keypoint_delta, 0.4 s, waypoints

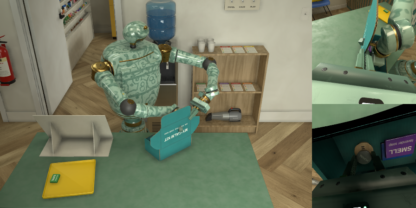R 81 1192 1644, 1 100 -2, -80 -1 -60, 41. L 171 1011 1623, -66 55 -50, -60 0 80, 2. Base. Camera 2002, -1 49 87, 100 3 0

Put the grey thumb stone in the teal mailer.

R499501499513500508489500491 L499500499504500498498500505 B500500500
